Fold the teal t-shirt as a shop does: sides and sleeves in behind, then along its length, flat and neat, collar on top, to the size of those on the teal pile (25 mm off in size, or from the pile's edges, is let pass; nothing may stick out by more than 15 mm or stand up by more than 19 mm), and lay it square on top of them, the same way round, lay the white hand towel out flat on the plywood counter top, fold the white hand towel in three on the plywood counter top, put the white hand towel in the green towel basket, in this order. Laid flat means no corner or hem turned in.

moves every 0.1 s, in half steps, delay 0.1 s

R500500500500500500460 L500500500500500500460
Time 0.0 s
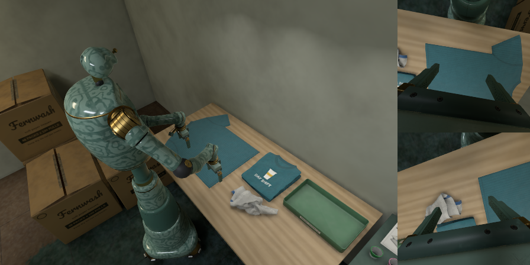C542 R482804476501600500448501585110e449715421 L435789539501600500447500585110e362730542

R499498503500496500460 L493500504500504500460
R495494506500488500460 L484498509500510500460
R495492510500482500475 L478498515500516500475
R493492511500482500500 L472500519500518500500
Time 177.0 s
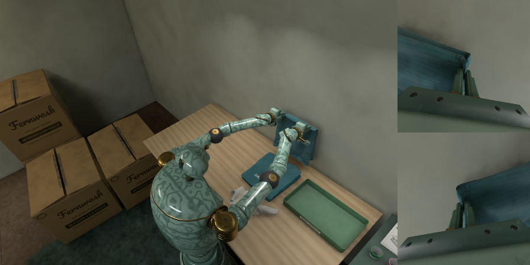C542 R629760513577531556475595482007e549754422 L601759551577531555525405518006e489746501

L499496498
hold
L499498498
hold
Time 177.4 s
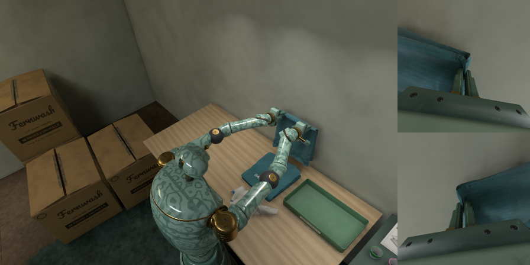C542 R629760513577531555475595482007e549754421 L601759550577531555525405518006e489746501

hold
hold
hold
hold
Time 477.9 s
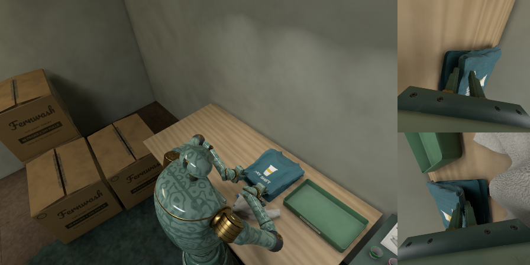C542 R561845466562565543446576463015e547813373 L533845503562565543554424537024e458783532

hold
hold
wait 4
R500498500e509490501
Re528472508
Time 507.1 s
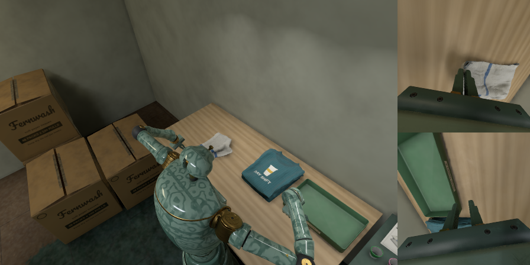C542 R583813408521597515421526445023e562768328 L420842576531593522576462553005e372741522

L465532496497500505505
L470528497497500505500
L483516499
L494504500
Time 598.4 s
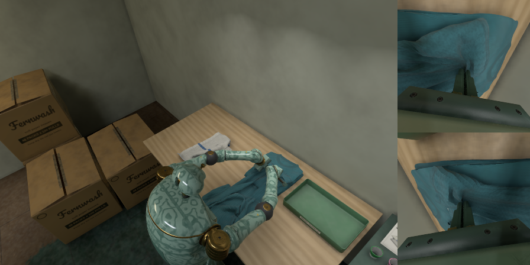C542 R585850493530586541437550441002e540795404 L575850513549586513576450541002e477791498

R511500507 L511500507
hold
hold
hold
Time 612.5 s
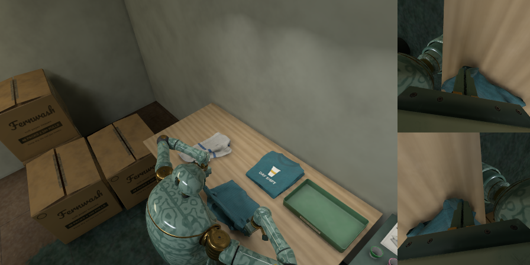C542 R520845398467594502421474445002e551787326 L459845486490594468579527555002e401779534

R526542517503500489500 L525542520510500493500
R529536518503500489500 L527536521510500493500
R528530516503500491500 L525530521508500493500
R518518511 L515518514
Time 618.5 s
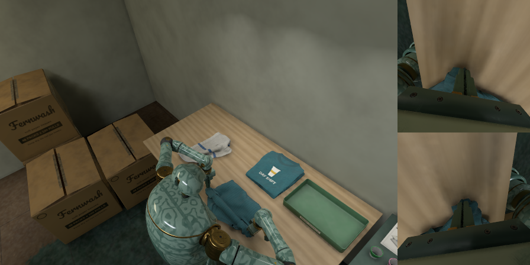C542 R526855403476597505419483444002e552792329 L465855490496597475581518556002e405783534

R505518496504498478500 L501516504520504490500
L501512502514502491500
R501504497500500494500
hold
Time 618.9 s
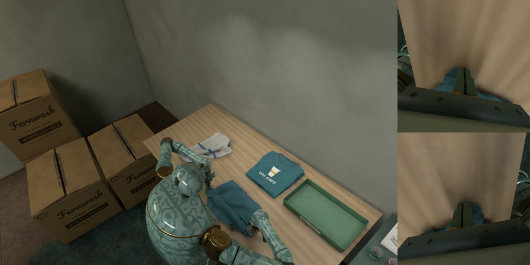C542 R527857402485599506418492443002e551793329 L466857491501599484582509557002e404784534

R500500500
hold
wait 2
R503502501
hold
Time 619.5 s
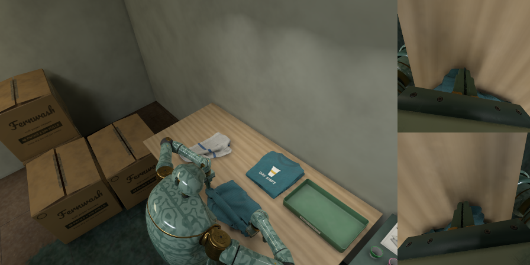C542 R527857402486599506418492443002e551793329 L466857491501599484582509557002e404784534

R500500500
hold
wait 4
R499500496499500498528 L499500503504500499528
R499498496 L497500503
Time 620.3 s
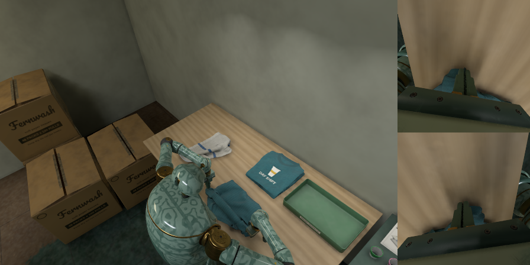C542 R527858402486599506418492443006e551793329 L466857491501599485582508557007e404784534

R499498496501500496500 L497500503504500501500
R499498498 L496498501504500501500
R499498498499498496500 L498498501504500499500
R500494500499498496500 L500494500506500498500
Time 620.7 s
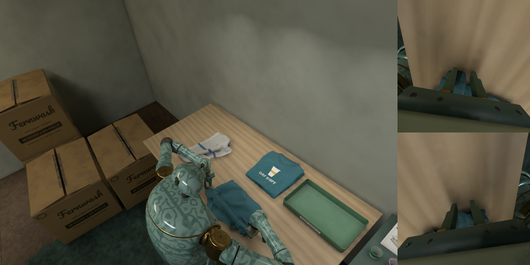C542 R527857401489599506418494443030e551793329 L465857491502599488582506557030e404784534

R501480504500500494500 L503480501506500498500
R506462506500500492500 L509462503506502498500
R512440511500500492500 L515442508508500498500
R513430515500500494500 L519432507508500498500e514460506
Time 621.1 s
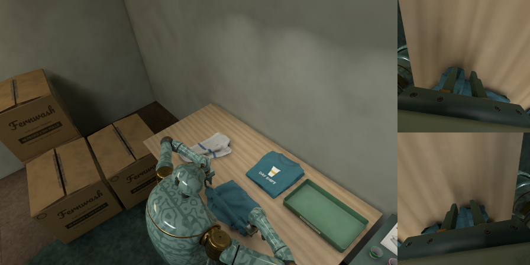C542 R529849403494600506418499443030e553789331 L467849492503600493582502557030e405780534

R507454510e510470514 L512454505e511472503
R503486501499500498500 L504484501
R500498500
hold
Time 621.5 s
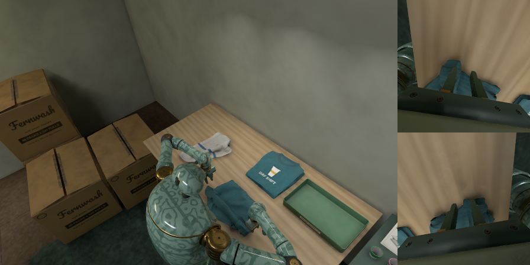C542 R530843404496600506418500443030e554785333 L469843493504600495582500557030e407777535

hold
R512492517500500500492 L520492504502500499491
R524486537 L541486510
R533484546498500501500 L555484516
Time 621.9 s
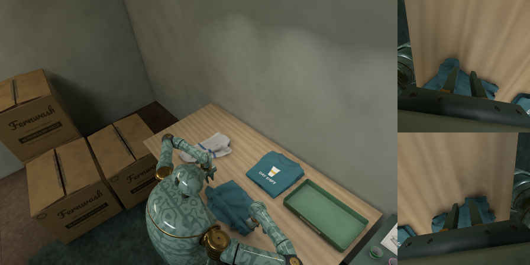C542 R532842408496600506418500443022e556784336 L473842494504600495582500557021e411776535

R536484549497500499500 L560484517503500501500
R538484555 L564484516
R539484559499500498500 L570486516
R542486562 L575486519503500501500
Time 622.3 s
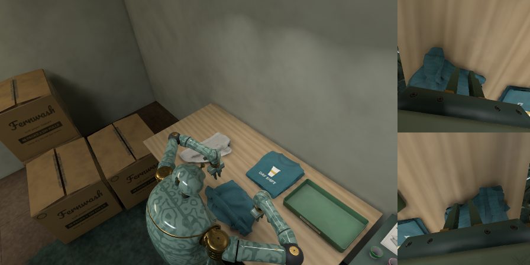C542 R541838420497600504418500443022e558782348 L488838498503600496582500557021e423774534

R543488566499500498500 L577488518
R544490568497500497500 L579490518
R545492570 L579492518503500501500
R543494571499500496500 L579494518504500501500
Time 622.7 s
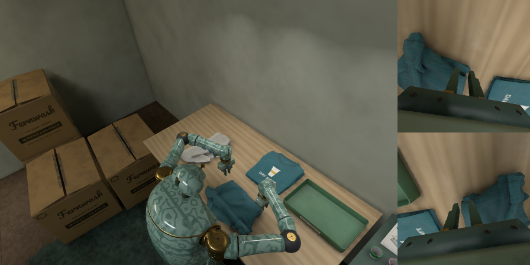C542 R551836436498600502418499443022e559781363 L505836502501600497583501556021e438773530

R542496569499500496500 L580496515
R540498569 L578498514504500499500
R540500567499502496500 L575500512504500501500
R538504568 L577504512504498499500
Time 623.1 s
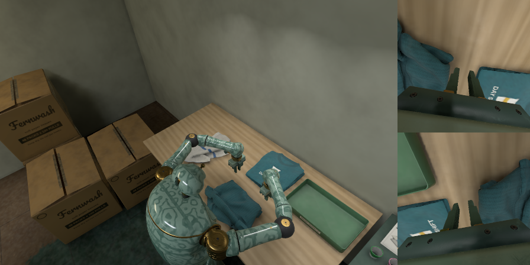C542 R560836451499600500418499443022e556781379 L523836505500600499582501557021e453774523

R536508568503500495500 L578510509503500497500
R533518567 L575518506503500495500
R530524564503500497500 L571524505503500495500
R524528551503500497500 L556530506503500497500
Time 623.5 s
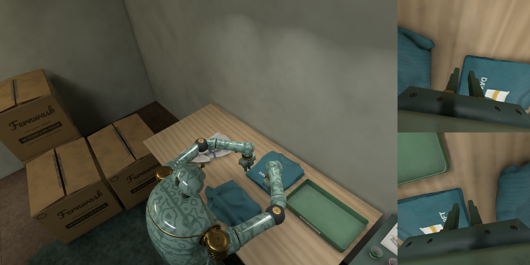C542 R568839466500600501418500443022e548783396 L539839506501600500582499557021e467778513

R520532538503500495500 L544530505503500497500
R513532523 L526530502
R507532510 L511530503
R506534505 L505534503
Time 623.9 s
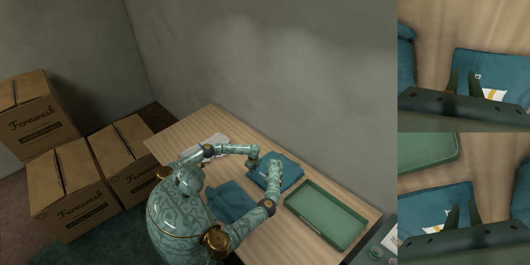C542 R571846471502600501418502443022e543787404 L546846507502600501582498557021e473783505

R503536503500500500500 L505534503
R502536499 L501534502500500500500
R500530500500500500500 L501528502
R500516500 L500516500
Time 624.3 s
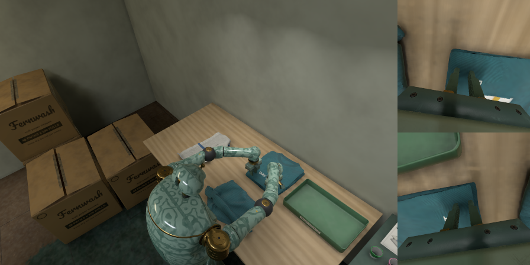C542 R572854472501600501418502443022e540790406 L547854508502600501582498557021e474787503

L499504498500500500500
R499500498
hold
hold
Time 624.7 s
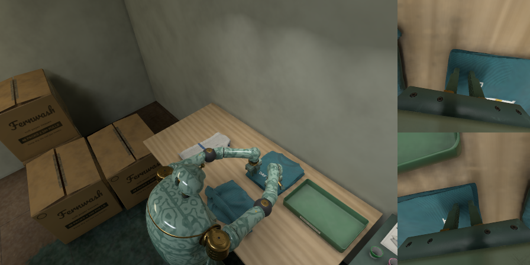C542 R572855472501600501418502443022e540791406 L547854508502600501582498557021e474788502

R498502501 L498502501
hold
R500502500
hold
hold
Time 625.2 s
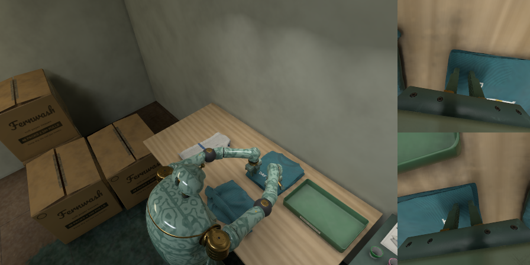C542 R572855472502600501418502443022e539791407 L547854508502600501582498557021e474788503

L500502500
R500502500 L500504500
hold
hold
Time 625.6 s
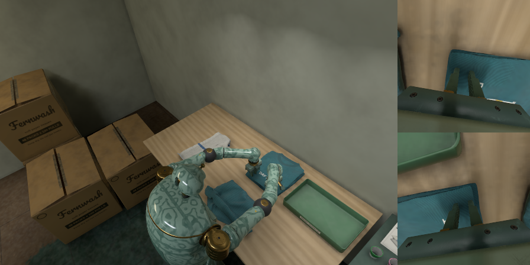C542 R572855472502600501418502443022e539791407 L547855508502600501582498557021e474788502

hold
R497502499
R497504499 L500504500
R500504500
hold
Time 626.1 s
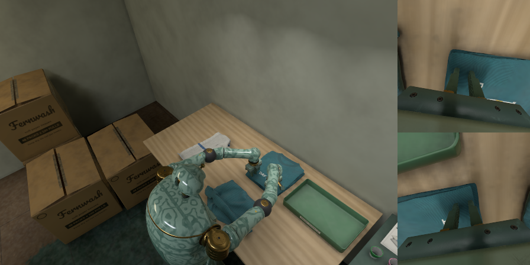C542 R572856472502600501418502443022e539791407 L547855508502600501582498557021e474788502

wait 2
L498504501
R499504498
hold
L499504498
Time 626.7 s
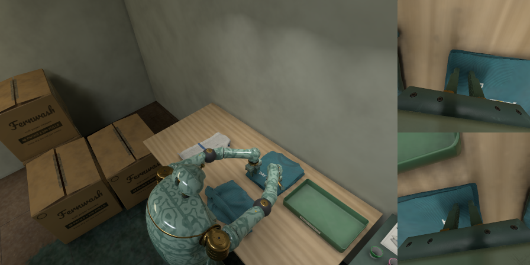C542 R572856472502600501418502443022e539791407 L547855508502600501582498557021e474788502

hold
hold
L498504501
L498506501
hold
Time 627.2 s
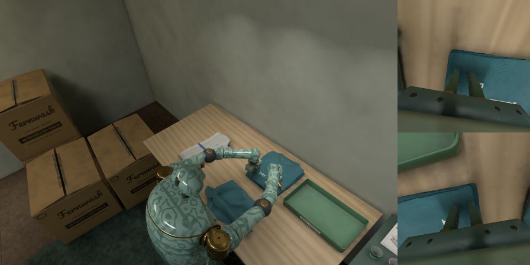C542 R572856472502600501418502443022e539791407 L547855508502600501582498557021e474788502

hold
R495504497 L495504497
R492504494 L490504495
R489502491 L487504493e492494515
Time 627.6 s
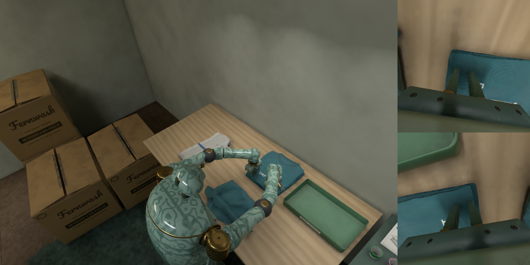C542 R571856471502600501418502443022e540792405 L546855507502600501582497557021e473788504

R489502491 L487504491
R489504491 L487504491
R487504491 L487504491
R487504491 L487504491
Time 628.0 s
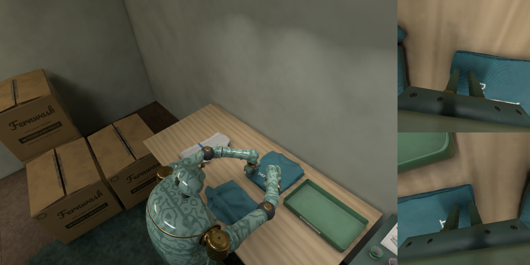C542 R569856470502600501418503443022e543792402 L544855506502600501582497557021e471787507

R489504491499500503500 L487506491
R491504492
hold
hold
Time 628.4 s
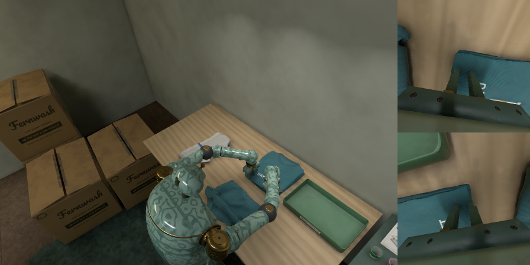C542 R567856469502600501418502443022e544792400 L542855505503600502582497557021e470787508

hold
R497494499 L496498499
R497486499 L497488499499500503500
R497480499499500503500 L497480499499500504500
R499472498499500503500 L497472499
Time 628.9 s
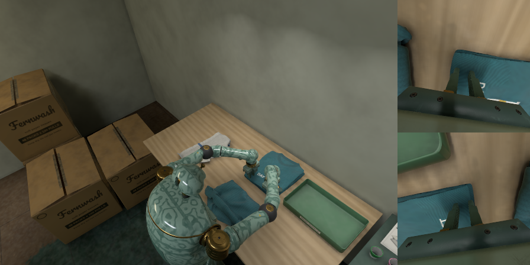C542 R567854469501600501418502443022e544791400 L542854505501600501582498557021e470786508

R499464498499500503500 L497464499499500503500
R497458499 L498460501497500503500
R499454496498500501500 L497456503
R501450489 L492450507
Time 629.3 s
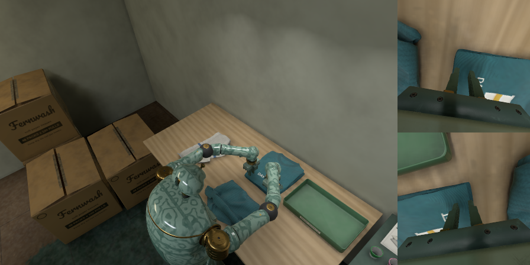C542 R567846469500600500418500443022e546787399 L542846505499600500582501557021e470781509

R500446481 L479446515
R498442473e523464468 L471442522
R499440463 L461442529
R499440456 L454440535
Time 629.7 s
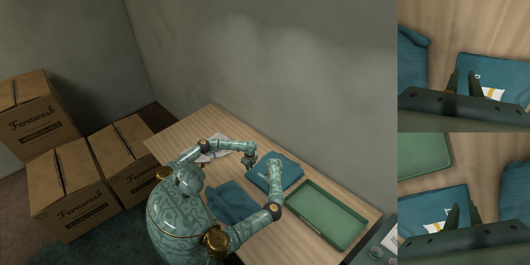C542 R567834464500600500418500443022e551780392 L537834509500600500582500557021e464774516

R498440453 L449440539
R499440448 L448442541e449458532
R499444448 L448444541e448460529
R499448450 L449448539e451470526
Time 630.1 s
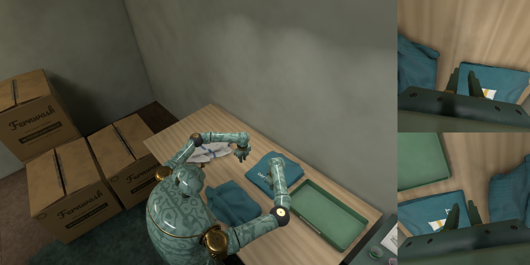C542 R567821453500600500418500443022e555772381 L526821518500600500582500557021e453766523

R499454456 L454456535e458480521
R499462465 L463464528
R499478477 L478478515
R500492492 L491492505
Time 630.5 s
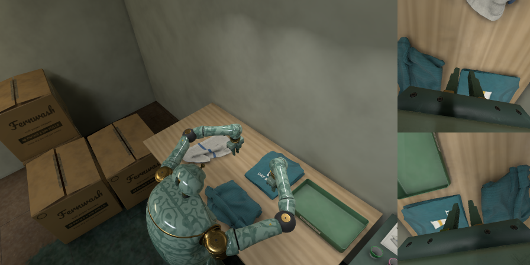C542 R567812445500600500418500443022e557767374 L517812525500600500582500557021e445762527

hold
L500500500
hold
B500503500
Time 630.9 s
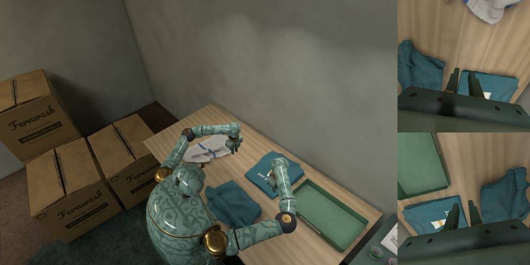C542 R567811444500600500418499443022e557767374 L517812525499600500582501557021e445762527

B501509500
B501516500
B501522500
B501527500
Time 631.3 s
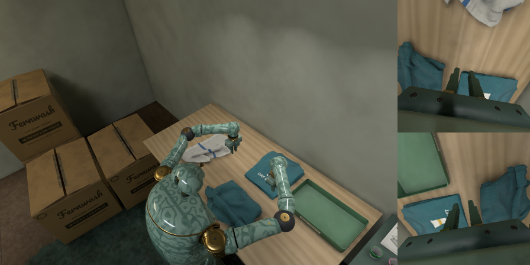C542 R565811448499600500418499443022e554767379 L514812529499600500582501557021e442762532

B502533500
B502539500
B503544500
B503548501
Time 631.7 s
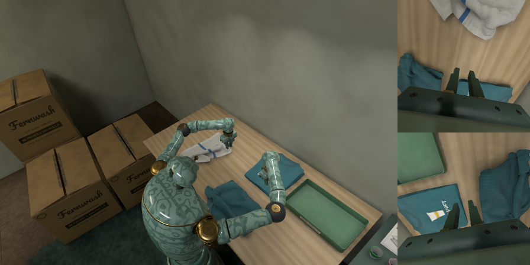C542 R556811462499600500418499443022e545767394 L506812542499600500582501557021e433762547

B503553501
B503556500
B503559500
B503563500
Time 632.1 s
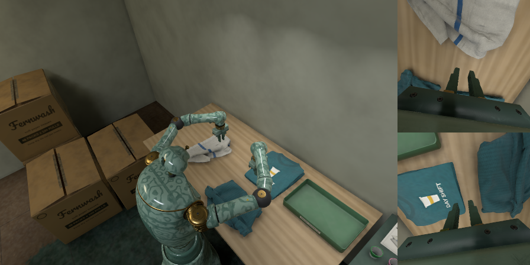C542 R544811482500600500418499443022e532767415 L493812563499600500582501557021e420762568

B504565500
B504565501
B504567501
B504566500
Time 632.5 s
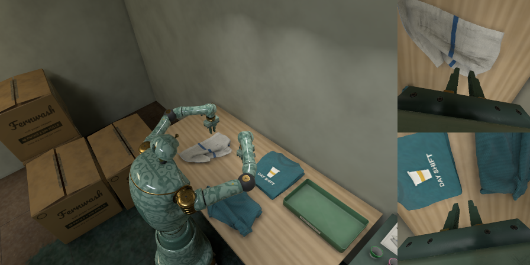C542 R529811507500600500418499443022e517767440 L478812588499600500582501557021e404762593

B504566500
B504566500
B503564501
B503562501
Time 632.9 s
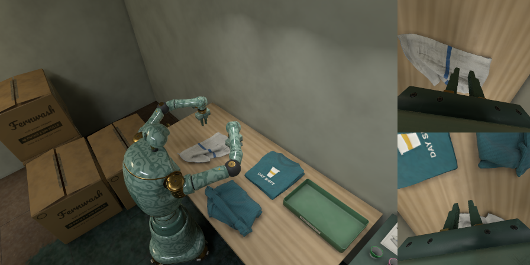C542 R513811532500600500418499443022e502767465 L463812613499600500582501557021e389762617

B503559500
B503555500
B503552500
B503548500
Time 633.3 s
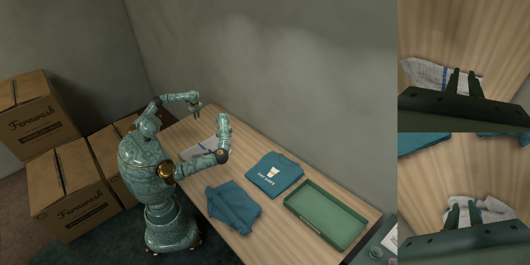C542 R500811554500600500418499443022e489767486 L449812635499600500582501557021e376762639

B503543500
B502538501
B502533501
B501526500
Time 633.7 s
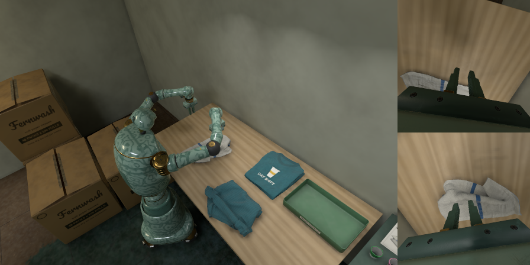C542 R490811570500600500418499443022e480767501 L439812651499600500582501557021e367762653

B501520500
B501513500
B501507500
hold
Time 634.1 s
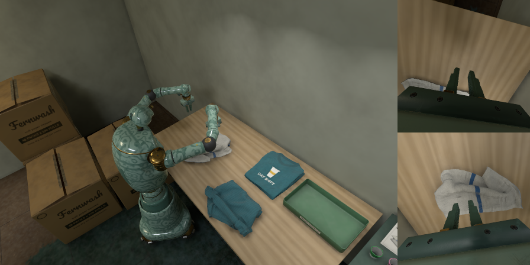C542 R486811577500600500418499443022e476767507 L435812657499600500582501557021e363762659

hold
hold
hold
hold
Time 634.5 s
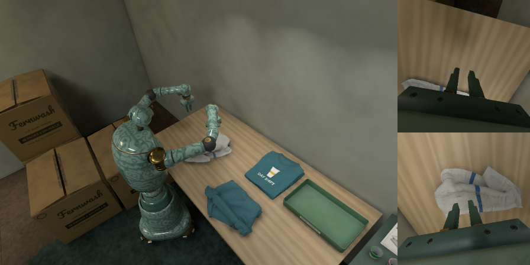C542 R486811577500600500418499443022e476767507 L435812657499600500582501557021e363762659

L503498495500506500529
L507498489501514497500
L509500487501518497500
L510500484501520497500
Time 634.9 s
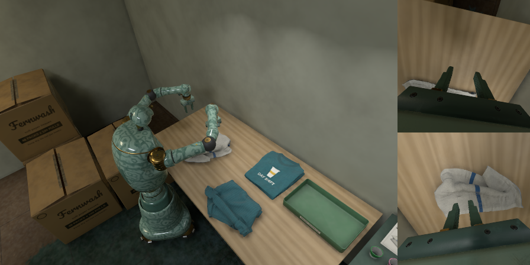C542 R486811577500600500418499443022e476767507 L436812656500600500586500552050e364763659

R499498498 L512502484501522497500
R499498496 L513504481501522497500
L513504481501524497500
R499500496 L513504481501526497500
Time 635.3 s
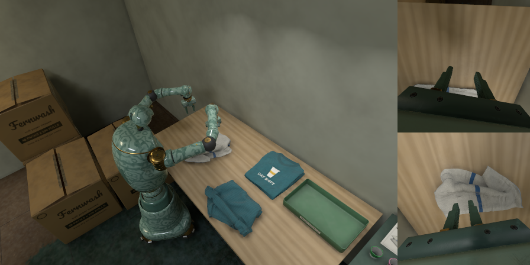C542 R486811577500600500418499443022e476767506 L439812653502600501593498536050e366765658

R501500496 L514506479501526496500
R500500494 L516506478503528495500
R498498494 L516508476503530497500
R498498494 L518510476501532497500
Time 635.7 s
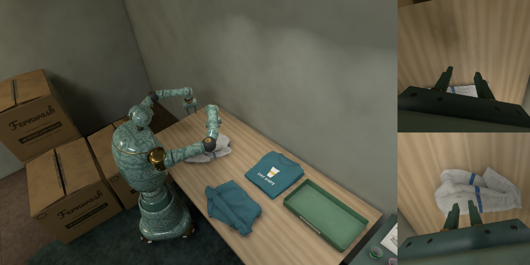C542 R486811576500600500418499443022e477767505 L443814648505600502599495516050e369767657

R500498492 L517512474501532496500
R501500489 L519514473503532495500
R501500489 L519516473503534495500
R500500487 L520516471503534495500
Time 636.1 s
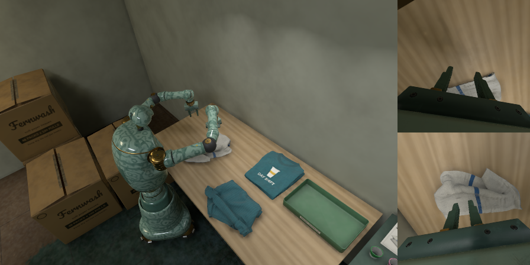C542 R486811574500600500418500443022e477767503 L447817643508600502599492491050e372772655

R498498488 L520518471501536496500
R498498486 L520520471501536496500
R500500485 L522522468503536495500
R501500483500502500500 L522522468503536495500
